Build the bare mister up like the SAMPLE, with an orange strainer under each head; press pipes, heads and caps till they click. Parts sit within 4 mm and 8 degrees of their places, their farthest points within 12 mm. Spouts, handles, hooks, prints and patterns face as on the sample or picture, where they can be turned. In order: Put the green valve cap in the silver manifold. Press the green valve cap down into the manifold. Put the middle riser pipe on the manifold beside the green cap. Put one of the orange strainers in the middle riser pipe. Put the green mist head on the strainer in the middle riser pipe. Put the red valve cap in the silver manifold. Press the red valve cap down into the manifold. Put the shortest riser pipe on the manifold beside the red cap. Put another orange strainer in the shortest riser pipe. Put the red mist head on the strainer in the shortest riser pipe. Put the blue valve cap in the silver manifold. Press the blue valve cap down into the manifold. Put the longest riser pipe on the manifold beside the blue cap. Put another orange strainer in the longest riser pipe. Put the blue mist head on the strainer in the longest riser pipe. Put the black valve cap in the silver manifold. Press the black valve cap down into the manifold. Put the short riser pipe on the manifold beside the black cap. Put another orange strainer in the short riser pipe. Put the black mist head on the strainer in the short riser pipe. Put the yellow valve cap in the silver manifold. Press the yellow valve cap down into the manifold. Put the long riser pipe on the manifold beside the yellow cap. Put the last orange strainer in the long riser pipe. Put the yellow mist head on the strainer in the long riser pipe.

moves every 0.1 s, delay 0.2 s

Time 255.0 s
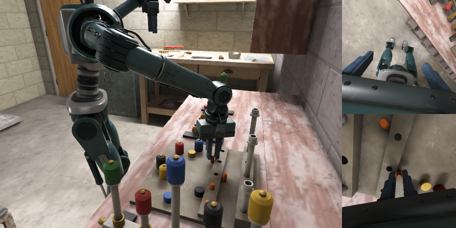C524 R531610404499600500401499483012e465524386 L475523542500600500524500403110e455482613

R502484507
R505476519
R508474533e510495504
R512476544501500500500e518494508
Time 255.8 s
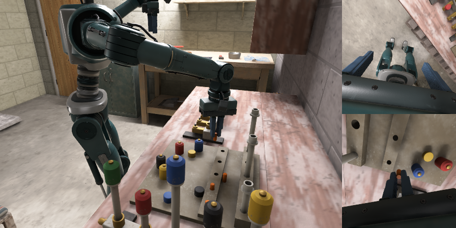C524 R535597422500600500401500483011e471521389 L475524542500600500524500403110e455482613

R513483551
R513484549
R513483550
R512483550e528492531 Le500500500
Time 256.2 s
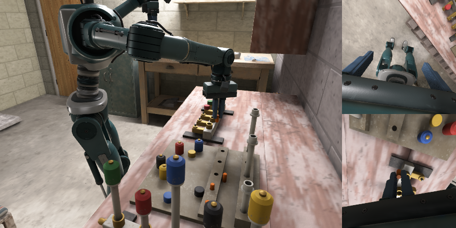C524 R540590443500600500401500483011e482520397 L475523542500600500524500403110e455482613

R512483551
R512483550
R512483549
R513484549
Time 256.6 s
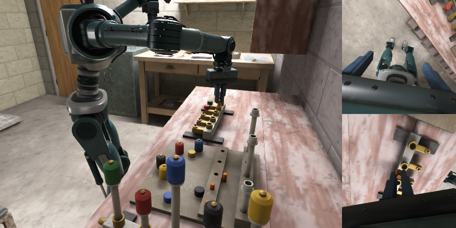C524 R546583463500600500401500483011e494518410 L475523542500600500524500403110e455482613

R513485550
R511491545
R508498534
R505502521
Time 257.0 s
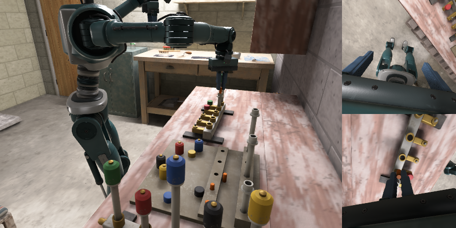C524 R551576484499600500401499483011e503516427 L475523542500600500524500403110e455482613

R503502509
hold
hold
hold
